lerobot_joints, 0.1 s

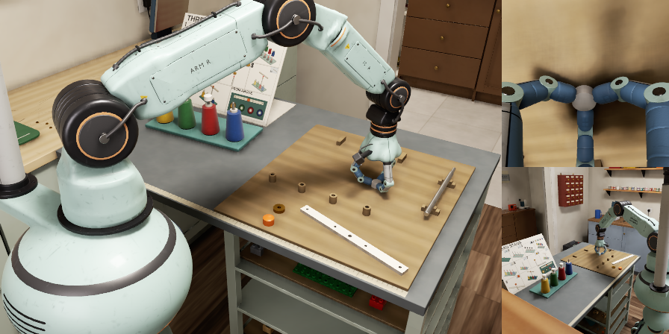R joints 28 60 69 2 47 -77, 550 -298 12, 0 -1 -100, 68 74 0, 18, tips 0 -19 131, 14 8 132, -14 8 132. Torso joints 317. Base. Camera -457 -629 707, 69 49 -53, 57 -82 -2
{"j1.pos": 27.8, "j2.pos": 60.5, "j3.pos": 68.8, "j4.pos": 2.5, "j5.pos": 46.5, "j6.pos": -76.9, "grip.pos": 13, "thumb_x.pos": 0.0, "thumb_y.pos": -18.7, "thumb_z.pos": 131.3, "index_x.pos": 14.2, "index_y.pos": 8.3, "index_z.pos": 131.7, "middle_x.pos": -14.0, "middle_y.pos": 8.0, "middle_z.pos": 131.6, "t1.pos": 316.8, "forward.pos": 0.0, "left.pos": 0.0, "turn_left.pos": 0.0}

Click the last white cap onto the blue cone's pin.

{"j1.pos": 27.8, "j2.pos": 60.5, "j3.pos": 68.8, "j4.pos": 2.5, "j5.pos": 46.5, "j6.pos": -76.8, "grip.pos": 2, "thumb_x.pos": 0.0, "thumb_y.pos": -5.3, "thumb_z.pos": 123.1, "index_x.pos": -4.2, "index_y.pos": -2.6, "index_z.pos": 117.6, "middle_x.pos": 4.8, "middle_y.pos": -2.9, "middle_z.pos": 117.1, "t1.pos": 316.8, "forward.pos": 0.0, "left.pos": 0.0, "turn_left.pos": 0.0}
